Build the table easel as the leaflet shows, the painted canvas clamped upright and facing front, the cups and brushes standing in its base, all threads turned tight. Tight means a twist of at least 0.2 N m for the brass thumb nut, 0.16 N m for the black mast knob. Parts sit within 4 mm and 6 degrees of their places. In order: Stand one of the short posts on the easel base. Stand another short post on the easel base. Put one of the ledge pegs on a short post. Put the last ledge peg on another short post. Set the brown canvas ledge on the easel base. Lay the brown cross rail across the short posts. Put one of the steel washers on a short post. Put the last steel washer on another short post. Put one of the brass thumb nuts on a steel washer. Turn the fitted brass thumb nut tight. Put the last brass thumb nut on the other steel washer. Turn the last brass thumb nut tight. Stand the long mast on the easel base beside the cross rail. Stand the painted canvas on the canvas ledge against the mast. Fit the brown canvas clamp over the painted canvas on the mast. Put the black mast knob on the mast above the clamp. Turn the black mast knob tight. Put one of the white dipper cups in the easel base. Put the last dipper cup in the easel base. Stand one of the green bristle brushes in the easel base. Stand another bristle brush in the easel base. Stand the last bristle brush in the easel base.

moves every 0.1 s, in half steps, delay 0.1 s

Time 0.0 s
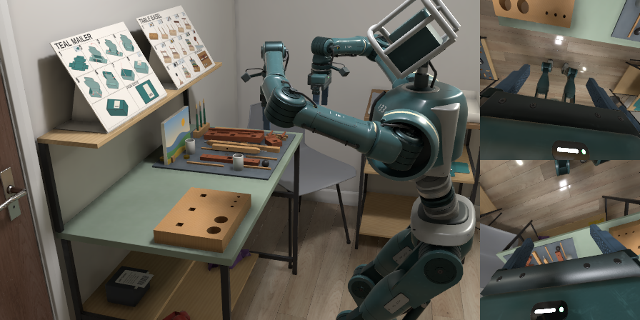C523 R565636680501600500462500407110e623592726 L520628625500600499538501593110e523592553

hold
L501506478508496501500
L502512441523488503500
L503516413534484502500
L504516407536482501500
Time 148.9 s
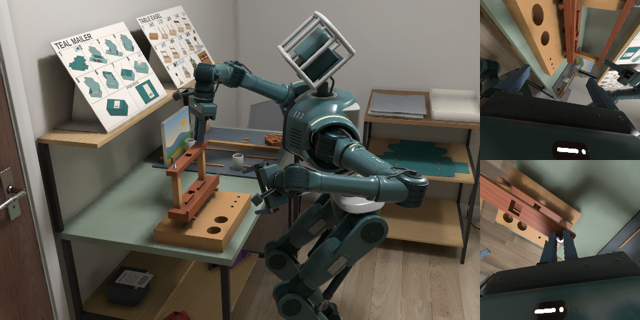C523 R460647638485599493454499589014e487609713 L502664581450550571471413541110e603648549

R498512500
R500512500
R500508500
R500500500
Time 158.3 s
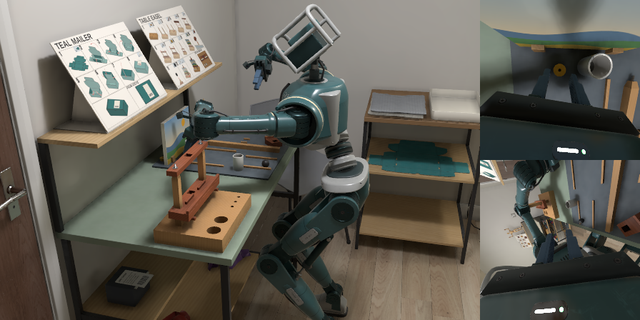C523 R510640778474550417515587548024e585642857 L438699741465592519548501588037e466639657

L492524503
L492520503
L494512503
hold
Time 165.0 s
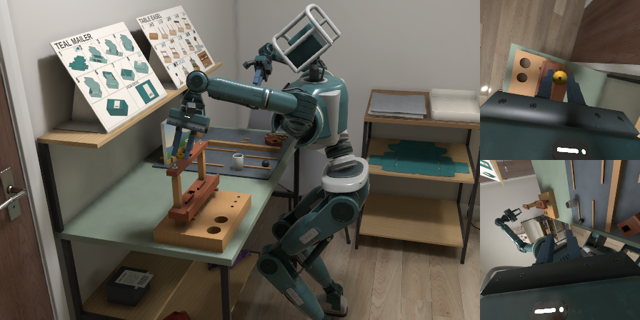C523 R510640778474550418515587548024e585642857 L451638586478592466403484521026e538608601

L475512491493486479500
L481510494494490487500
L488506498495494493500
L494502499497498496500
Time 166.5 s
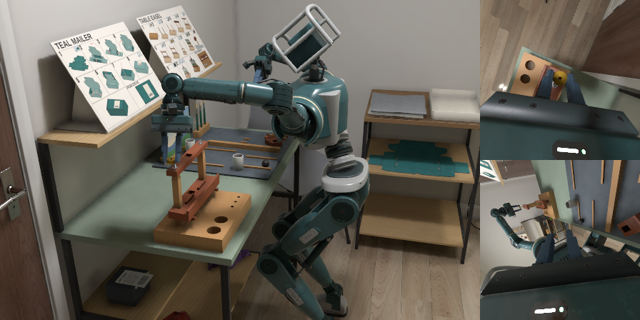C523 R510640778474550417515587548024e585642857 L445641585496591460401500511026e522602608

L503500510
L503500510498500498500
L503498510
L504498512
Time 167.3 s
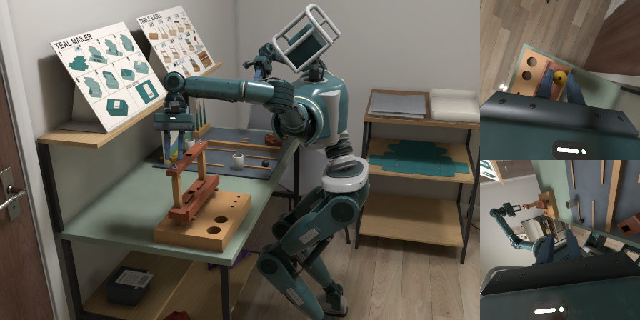C523 R510640778474550417515587548024e585642857 L447641589496591459401501511026e523601608

L500508502
L500512500
L500510500
L500510500
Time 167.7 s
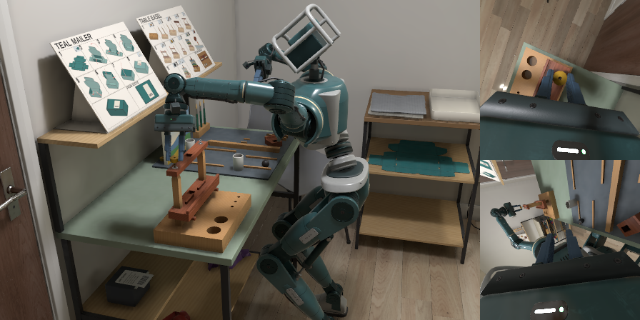C523 R510640778474550417515587548024e585642857 L447643590496591459401501511026e523602608

L500510500
L500512500
L500510500
L500510500500498500500
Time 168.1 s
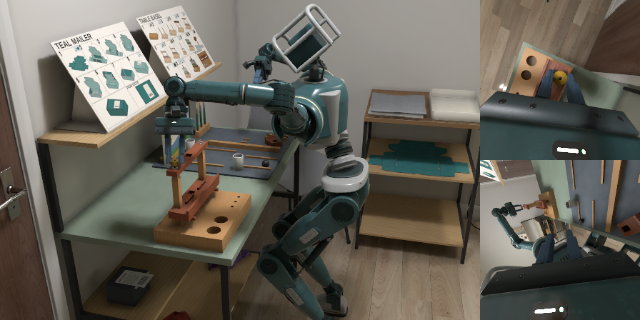C523 R510640778474550417515587548024e585642857 L447645590497591459401501511026e524602607

L500510500
L500500500500500500500
hold
hold
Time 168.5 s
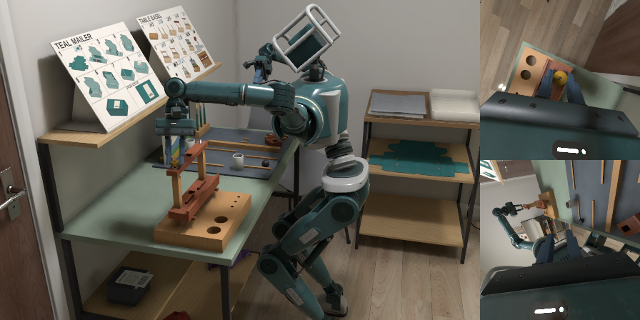C523 R510640778474550417515587548024e585642857 L447645590497591458400501510026e524603607

hold
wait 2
L500500500500500498510
hold
hold
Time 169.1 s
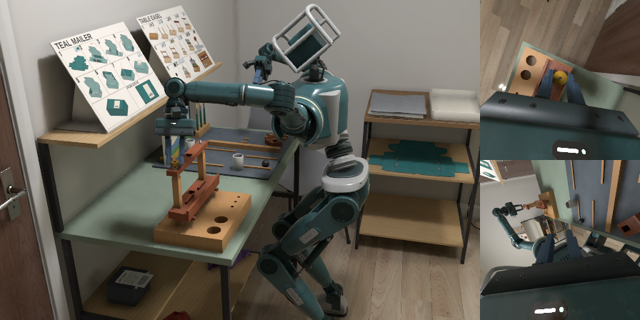C523 R510640778474550417515587548024e585642857 L447645590497591458401501510026e523603607

hold
hold
hold
L500500500502500500500
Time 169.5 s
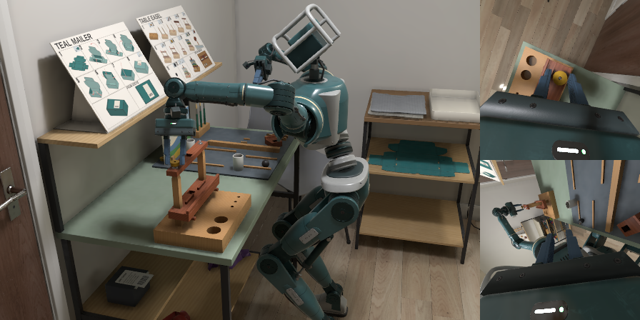C523 R510640778474550417515587548024e585642857 L447645590497591458401501510036e523602607

L500500500514500500500
L500500500528500498500
L500500500536500497500
L500502502540500497500
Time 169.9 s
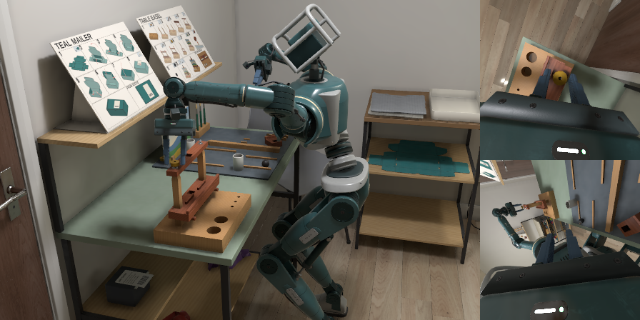C523 R510640778474550417515587548024e585642857 L447645590497595468401501510036e523604606

L500504502540500497500
L500504502536500497500
L500504502524500497500
hold
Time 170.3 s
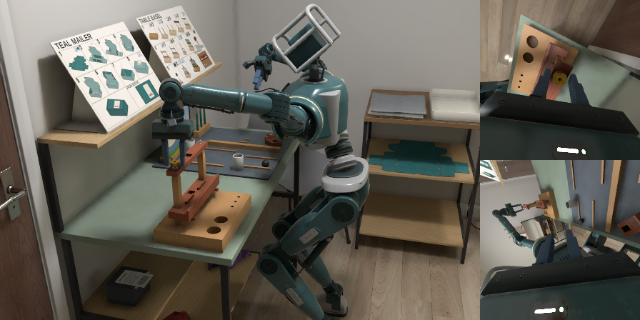C523 R510640778474550417515587548024e585642857 L447646590500600496401500510036e519609605

hold
hold
L500500500500456500500
L500500500500414500500
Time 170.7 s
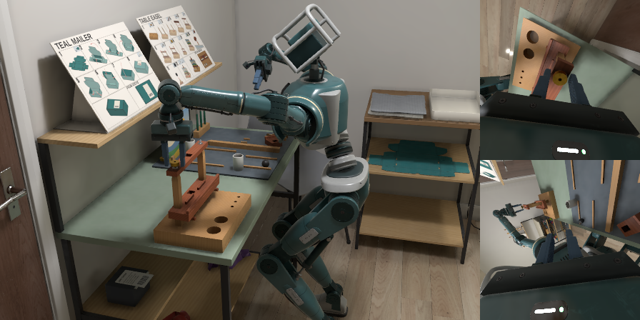C523 R510640778474550417515587548024e585642857 L447646591501600500401501510036e518609605

L500498500500396500500
L500500500500394500500
L500500500500394500500
L500500500500394500500
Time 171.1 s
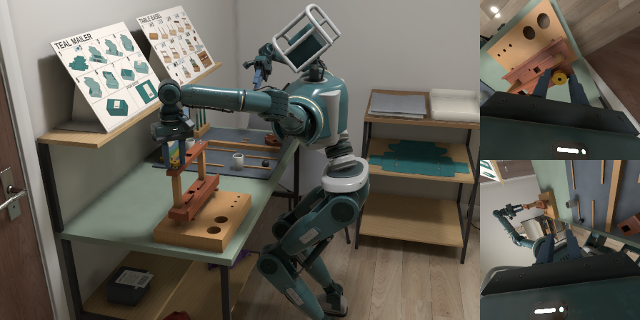C523 R510640778474550417515587548024e585642857 L447646591501600500417501444036e519607606

L500500500500394500500
L500500500500394500500
L500500500502394500500
L500500500502394500500
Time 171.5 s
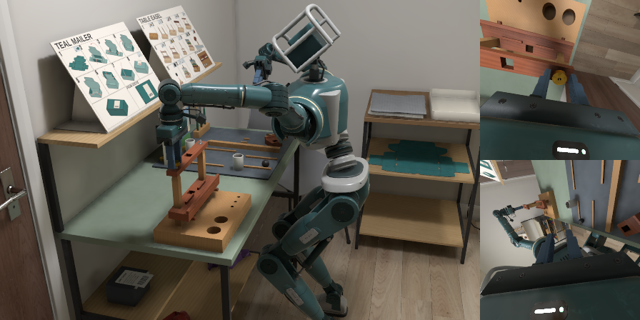C523 R510640778474550417515587548024e585642857 L447646591501600499480500402036e519603608

L500500498500394500500
L500500500500394500500
L500500500500394500500
L500500500500394500500
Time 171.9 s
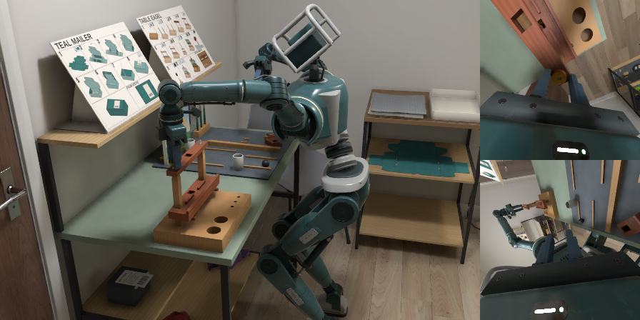C523 R510640778474550417515587548024e585642857 L447646591500600500554500416036e519599611

L500500500500394500500
L500500500502394500500
L500500500502394500500
L500500500500396498500
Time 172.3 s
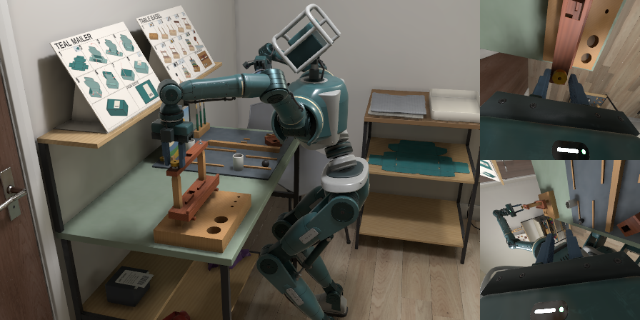C523 R510640778474550417515587548024e585642857 L447646591500600500598500478036e518595615

L500500500500396498500
L500498500500394500500
L500500500500394500500e497492508
L500500500500394500500e501502496
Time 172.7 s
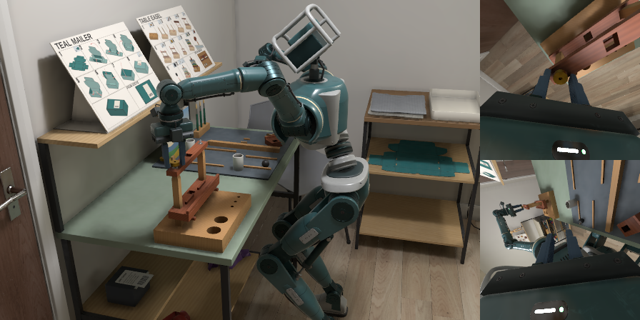C523 R510640778474550417515587548024e585642857 L447646591501600500585500552036e516590620

L500500500502394500500
L500500500502402500500e495494511
L500500500500438500500
L500500500500476500500
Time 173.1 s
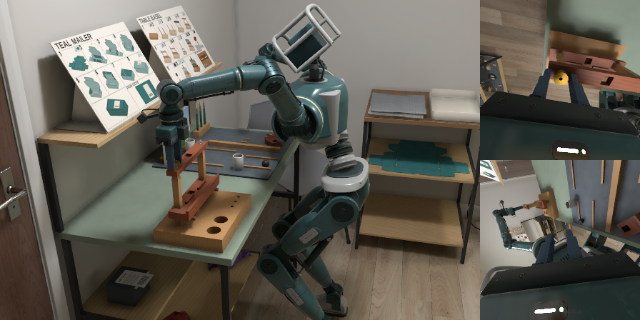C523 R510640778474550417515587548024e585642857 L447646591501600500526500597036e516590621

hold
hold
L500500500500500500464
hold
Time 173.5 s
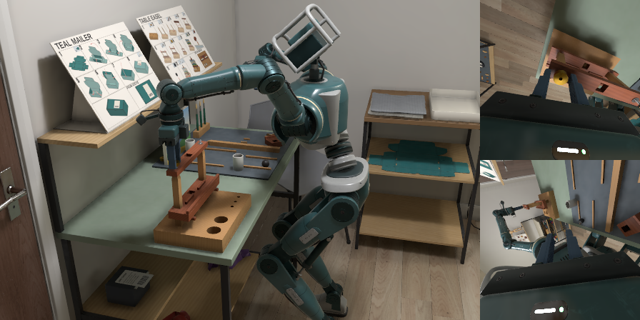C523 R510640778474550417515587548024e585642857 L447646591501600500516500599036e516589621

hold
hold
L500500500500508500500
L500500500500544500500
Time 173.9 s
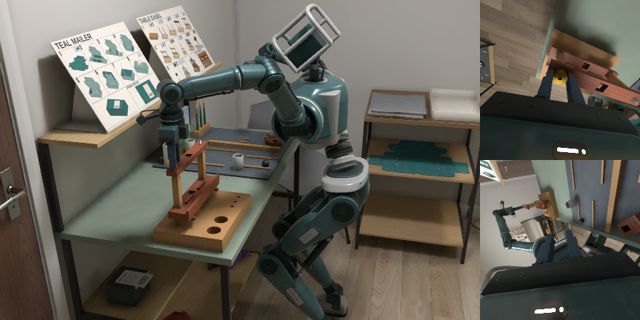C523 R510640778474550417515587548024e585642857 L447646591501600500515500599026e516589621

L500500500500582500500
L500500500500600500500
L500500500500604500500
L500500500500604500500
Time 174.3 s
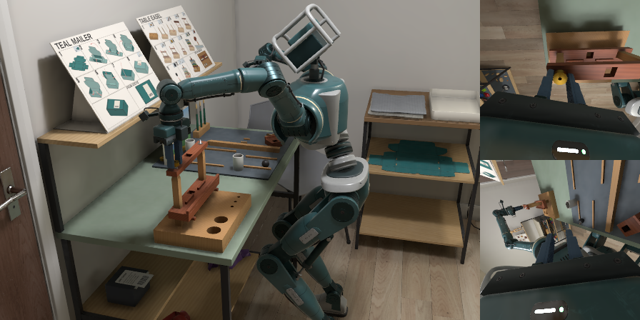C523 R510640778474550417515587548024e585642857 L447646591501600500560500580026e517592618

L500500500500604500500
L502500500500604500500
L502500500500606500500
L500500500500606500500
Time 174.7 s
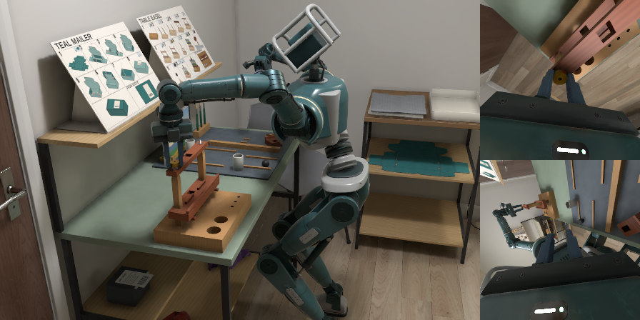C523 R510640778474550417515587548024e585642857 L447646591501600500599499516026e518596614

L500500500498604500500
L502500500498604500500
L502500500500604500500
L500500500500604500500
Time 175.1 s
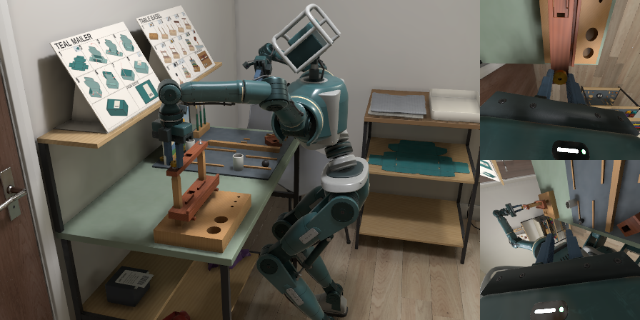C523 R510640778474550417515587548024e585642857 L447646591500600500582499443026e519600610

L500500500500600500500
L500500500498578500500
L500502500500558500500
L500502500500568500500
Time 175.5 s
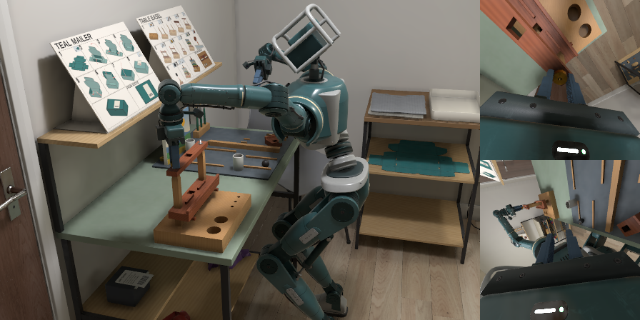C523 R510640778474550417515587548024e585642857 L447646591500600500527500404026e519604608

L500502500498590500500
L500502500498602500500
L500502500500604500500
L500502498500604500500
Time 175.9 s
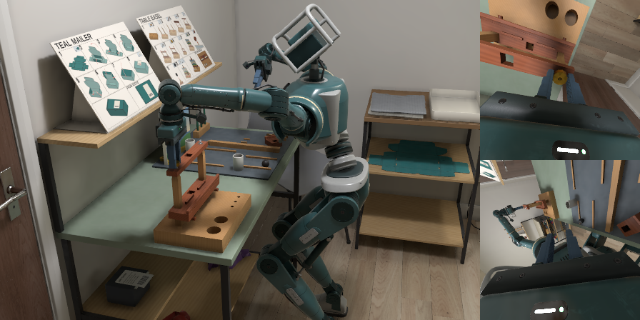C523 R510640778474550417515587548024e585642857 L447646591500600500468500405026e519607606

L500502500498604500500
L502502500498604500500
L500500500500606500500
L500500498500606500500
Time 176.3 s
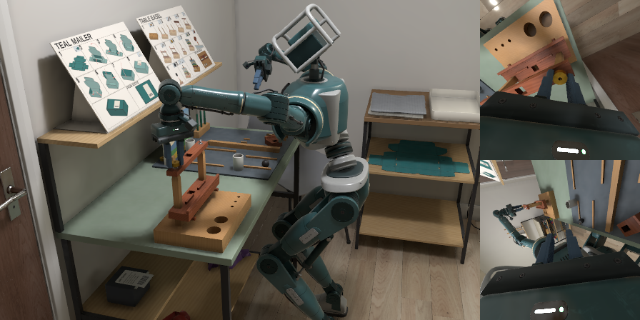C523 R510640778474550417515587548024e585642857 L447646591500600500411500454026e519610604

L500500500500604500500
L500500500498604500500e500498500
L500500500498604500500
L500500500498604500500
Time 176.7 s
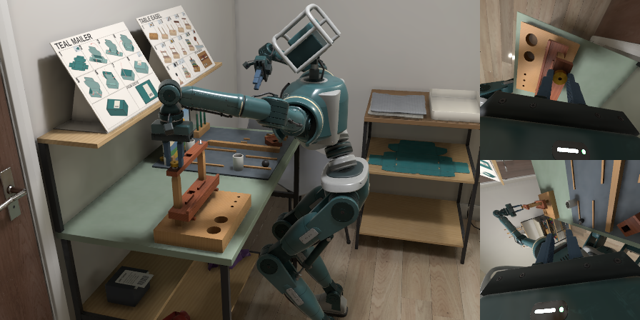C523 R510639778474550417515587548024e585642857 L447646591500600500404500528026e518611604

L500500500500598500500
L500500500500562500500
L502500500500524500500
hold
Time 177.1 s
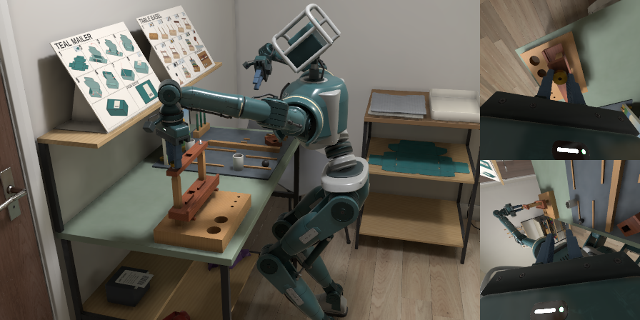C523 R510640778474550417515587548024e585641857 L447646591500600500440500580026e518612603

L500500500
hold
hold
L500500500500500500510
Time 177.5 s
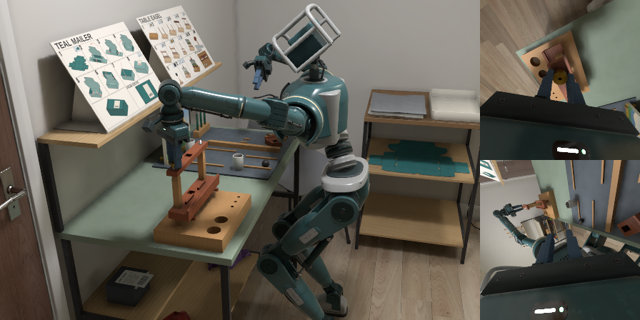C523 R510640778474550417515587548024e585641857 L447646591500600500442500581026e518613603

L500500500500500500509
hold
hold
L500500500500494498500
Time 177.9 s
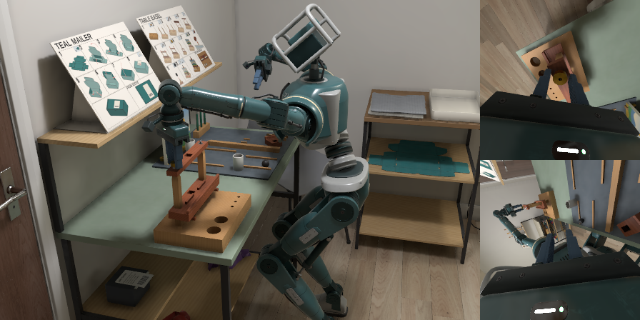C523 R510640778474550417515587548024e585641857 L447646591500600500442500581035e518613603

L500500500500458498500
L500500500500418500500
L500500500500398500500
L500500500500394500500
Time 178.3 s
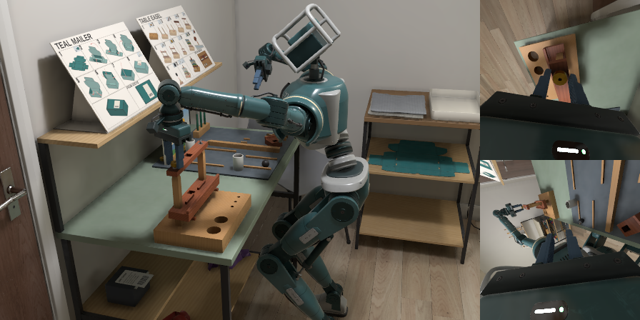C523 R510640778474550417515587548024e585641857 L447646591501600500420501560035e518611604

L500500500500394500500
L500500500500394500500
L500500500500394500500
L500500500500394500500
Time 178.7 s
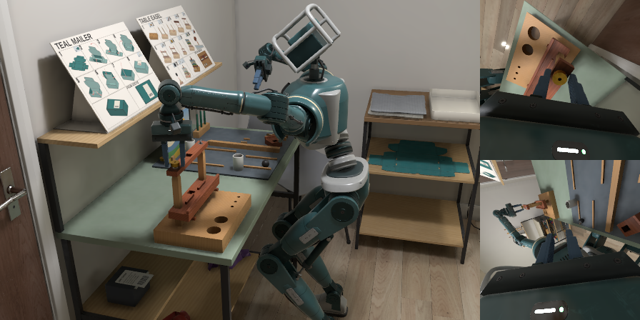C523 R510640778474550417515587548024e585641857 L447646591501600499401501487035e519608605

L500500500502394500500
L500500500502394500500
L500500500500394500500
L500500500500394500500
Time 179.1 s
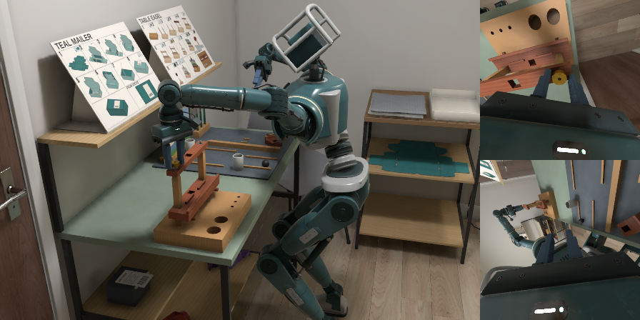C523 R510640778474550417515587548024e585641857 L447646591501600500438501421035e519605607

L500500500500394500500
L500500500500394500500
L500500500500394500500
L500500500500394500500
